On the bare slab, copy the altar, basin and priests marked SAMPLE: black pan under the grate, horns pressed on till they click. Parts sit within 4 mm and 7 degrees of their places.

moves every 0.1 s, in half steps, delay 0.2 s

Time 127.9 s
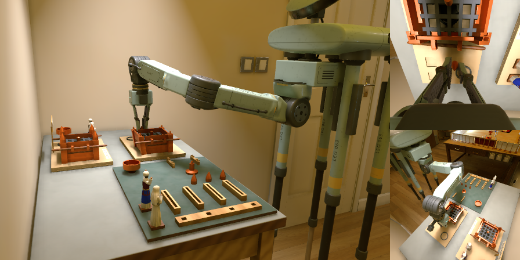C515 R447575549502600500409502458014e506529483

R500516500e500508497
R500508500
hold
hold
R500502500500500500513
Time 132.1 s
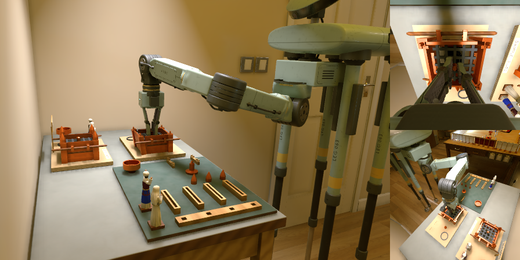C515 R460571525500600500409500459009e522524461

hold
R500494500
R501488499
R506484500
R508488503
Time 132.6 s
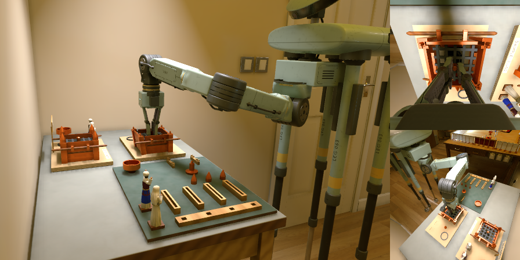C515 R460571525500600500409500459009e522524461

R506492503
hold
R500500500
hold
hold
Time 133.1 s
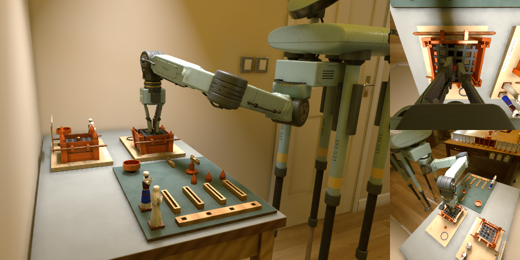C515 R462568526500600500409500460009e522523461

hold
R500498500500498500500
R499498499500494500500
R497498500501490499500
R497496500501490499500
R499486499
R500472500
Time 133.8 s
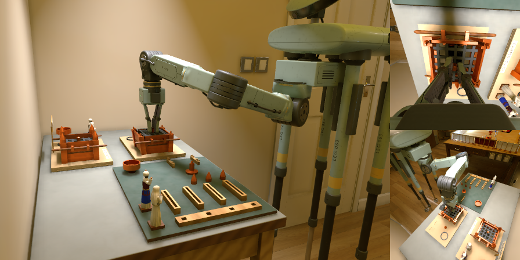C515 R461568526501600500411501455009e522523461

R500460500
R500456492
R503468462
R504484428
R507500401
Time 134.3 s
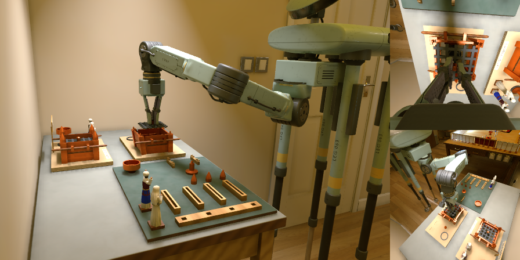C515 R461559524501600500411501454009e523519462

R509510386
R509516380e563498450
R507518381e564490457
R509518380497500500500
R507520381
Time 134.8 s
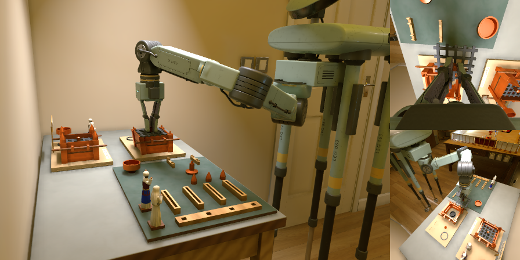C515 R464560495501600501411501454009e536520450

R509524380
R509528383
R508538394
R506546410
R504554431
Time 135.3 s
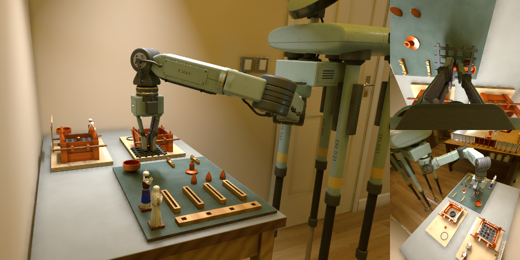C515 R466567463501600500411501454009e550523441

R503558451
R501552472
R500540489
R500524497
R501514499
